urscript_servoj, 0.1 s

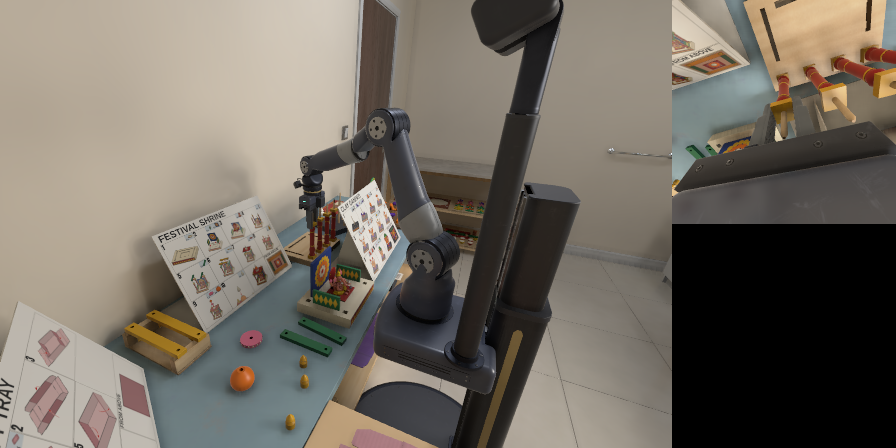R joints 19 35 77 0 67 -17, 520 -156 169, 1 0 -100, -4 -100 0, 25. Torso joints 477. Base. Camera -4 801 632, 37 -84 -39, -91 -42 3
servoj([0.3273, 0.6083, 1.3505, -0.0014, 1.1755, -0.2882])
rq_move(197)
set_torso([0.477])
set_base([0.000, 0.000, 0.0000])

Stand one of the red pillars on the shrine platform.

servoj([0.3267, 0.5982, 1.3355, -0.0013, 1.2004, -0.2877])
rq_move(255)
set_base([0.000, 0.000, 0.0001])
